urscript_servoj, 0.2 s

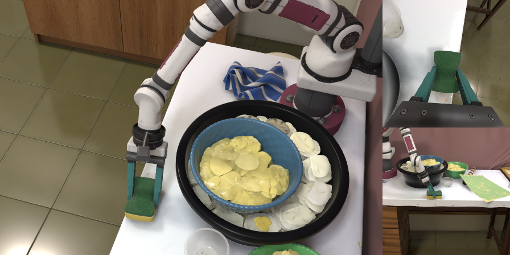R joints 52 52 93 40 34 73, 375 -340 22, 43 4 -90, 9 -100 0, 47. Camera 912 -128 944, -63 -13 -76, -25 97 4
servoj([0.9126, 0.9058, 1.6197, 0.6895, 0.5942, 1.2669])
rq_move(106)

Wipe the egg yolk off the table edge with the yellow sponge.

servoj([0.8910, 0.9081, 1.6035, 0.6188, 0.5902, 1.3545])
rq_move(112)
